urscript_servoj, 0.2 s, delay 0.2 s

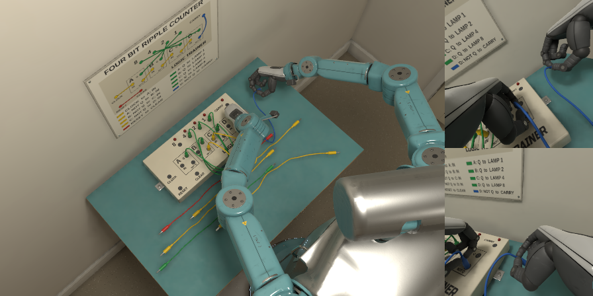R joints 69 46 -89 64 127 -22 -3, 610 -241 79, 0 64 -77, 100 0 0, 0, tips 17 38 106, 19 53 107, 7 45 63. L joints 76 -14 -100 45 42 -51 84, 577 -130 65, 1 -18 -98, -100 0 -1, 0, tips 18 -36 104, 19 -56 105, 7 -44 69. Torso joints 340. Base. Camera 151 345 1387, 27 -26 -93, -69 -73 0
servoj([1.2083, 0.8050, -1.5552, 1.1245, 2.2247, -0.3854, -0.0515]) # right
rq_move(255) # right
set_thumb([0.017, 0.038, 0.106]) # right
set_index([0.019, 0.053, 0.107]) # right
set_middle([0.007, 0.045, 0.063]) # right
servoj([1.3260, -0.2423, -1.7488, 0.7862, 0.7404, -0.8970, 1.4604]) # left
rq_move(255) # left
set_thumb([0.018, -0.036, 0.104]) # left
set_index([0.019, -0.056, 0.105]) # left
set_middle([0.007, -0.044, 0.069]) # left
set_torso([0.340])
set_base([0.000, 0.000, 0.0000])

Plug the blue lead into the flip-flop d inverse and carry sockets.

servoj([1.2184, 0.8110, -1.5635, 1.1355, 2.2201, -0.3827, -0.0396]) # right
set_thumb([0.018, 0.044, 0.103]) # right
set_index([0.020, 0.048, 0.104]) # right
servoj([1.2989, -0.2173, -1.6583, 0.8352, 0.6637, -0.9489, 1.4376]) # left
set_thumb([0.018, -0.035, 0.105]) # left
set_index([0.019, -0.057, 0.105]) # left
set_torso([0.339])
set_base([0.000, 0.000, -0.0001])
